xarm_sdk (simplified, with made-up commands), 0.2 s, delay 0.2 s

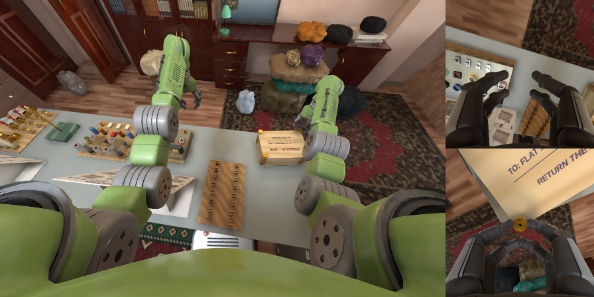R 632 -420 112, 0 0 -100, 49 87 0, 18, tips 19 -16 146, 18 18 146, -18 6 142, -18 -6 142. L 683 175 222, 0 0 -100, 13 -99 0, 38, tips 19 27 147, 18 -27 147, -18 -27 146, -18 27 146. Base. Camera 105 0 745, 52 1 -85, 2 -100 0
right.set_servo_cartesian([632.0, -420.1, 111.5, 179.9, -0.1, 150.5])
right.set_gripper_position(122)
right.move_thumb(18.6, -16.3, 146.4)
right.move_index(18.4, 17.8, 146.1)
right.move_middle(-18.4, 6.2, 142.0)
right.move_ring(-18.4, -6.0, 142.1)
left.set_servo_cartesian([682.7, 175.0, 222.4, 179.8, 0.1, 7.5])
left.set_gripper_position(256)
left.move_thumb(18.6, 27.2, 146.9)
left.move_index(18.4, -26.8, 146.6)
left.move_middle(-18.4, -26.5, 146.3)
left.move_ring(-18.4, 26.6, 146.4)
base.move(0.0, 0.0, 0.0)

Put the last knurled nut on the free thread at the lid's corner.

right.set_servo_cartesian([616.9, -427.9, 110.5, 180.0, -0.2, 93.3])
right.set_gripper_position(21)
right.move_thumb(18.7, -3.0, 141.2)
right.move_index(18.4, -0.2, 139.2)
right.move_middle(-18.4, 1.0, 140.1)
right.move_ring(-18.4, -0.8, 140.1)
left.set_servo_cartesian([682.4, 175.0, 222.8, 179.7, 0.1, 7.5])
left.set_gripper_position(257)
left.move_thumb(18.7, 27.5, 146.7)
left.move_index(18.4, -27.4, 146.8)
left.move_middle(-18.4, -26.3, 146.4)
left.move_ring(-18.4, 25.9, 146.5)
base.move(-0.2, 0.1, 0.0)
